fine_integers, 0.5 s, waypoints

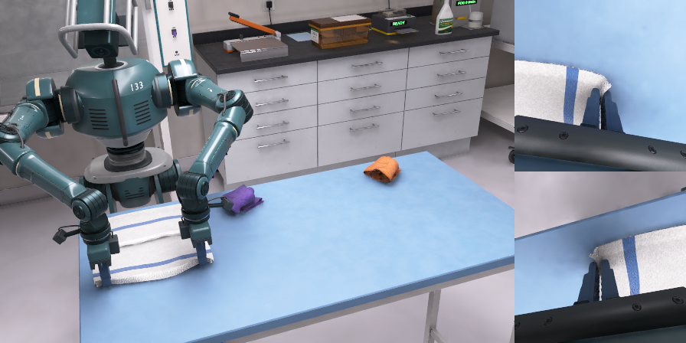R 581 -110 858, 2 -1 -100, -100 2 -2, 5. L 584 128 858, 1 0 -100, 100 -3 1, 5. Base. Camera 1671 -21 1648, -86 24 -45, 30 95 -5
58059,-10977,85753,-21887,22415,-259,528,58394,12781,85815,22492,21862,151,468,0,0,0

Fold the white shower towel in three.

58023,-10994,87477,-21763,22299,-525,665,58354,12809,87586,22323,21717,402,0,9,0,0
